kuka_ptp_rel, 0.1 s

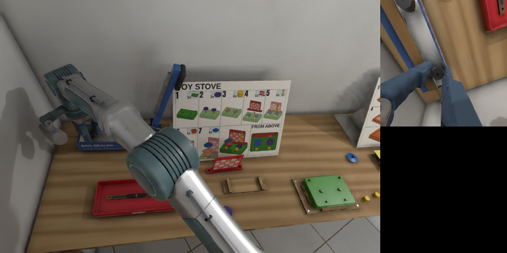R joints -7 56 46 0 77 -9, 762 92 84, 0 0 -100, -28 96 0, 24. Torso joints 56. Base. Camera 219 172 752, 43 -46 -78, -65 -76 9

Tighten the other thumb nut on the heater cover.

PTP_REL {A1 0.04, A2 0.52, A3 -1.03, A4 0.19, A5 0.71, A6 5.32}
GRIP(16.2)
